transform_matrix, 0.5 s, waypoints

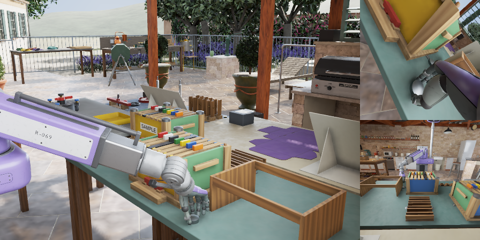R 566 -299 797, 5 -10 -99, 91 42 0, 35, tips 13 23 123, 22 74 124, 4 73 125, -13 82 120, -27 84 106. Base. Camera -146 -1085 1398, 62 74 -25, 76 -65 0
matrix: -0.418 0.907 0.047 0.566 0.902 0.420 -0.096 -0.299 -0.107 0.003 -0.994 0.797; gripper: 0.035; thumb: 0.013 0.023 0.123; index: 0.022 0.074 0.124; middle: 0.004 0.073 0.125; ring: -0.013 0.082 0.120; little: -0.027 0.084 0.106
base: 0.000 0.000 0.000

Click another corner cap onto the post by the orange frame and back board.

matrix: -0.425 0.904 0.049 0.567 0.899 0.428 -0.096 -0.299 -0.107 0.003 -0.994 0.808; gripper: 0.020; thumb: 0.014 0.042 0.119; index: 0.021 0.068 0.124; middle: 0.004 0.064 0.122; ring: -0.013 0.083 0.120
